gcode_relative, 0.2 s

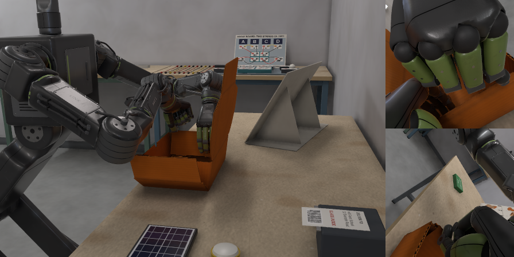R 379 121 83, 32 12 -94, 3 99 13, 0, tips 34 66 100, 21 42 64, 5 40 64, -10 38 59, -22 38 54. L 451 119 42, 1 0 -100, 2 100 0, 31, tips 15 -26 124, 21 -71 126, 4 -72 126, -13 -72 122, -28 -68 109. Base. Camera 629 -1134 434, -16 95 -25, 99 16 -2

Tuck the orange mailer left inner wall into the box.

T1 G91 G1 X0.3 Y-0.9 Z-8.3
T2 G91 G1 X-0.2 Y-0.5 Z0.2 A0.0 B0.0 C0.0 S16.2
